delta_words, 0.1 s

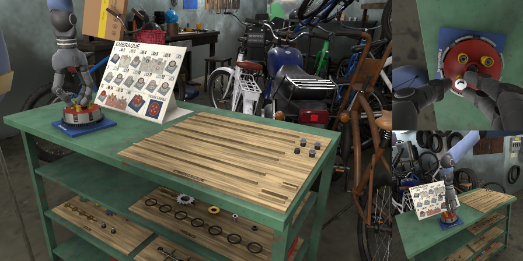R -414 296 1018, 0 100 1, 68 0 74, 18, tips 0 -21 177, 15 20 178, -15 19 178. Base. Camera 403, 0 37 93, 100 0 0

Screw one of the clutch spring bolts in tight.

R right 1 up 3 ccw 10 close 1t500500500i500499500m500500500 B500500500
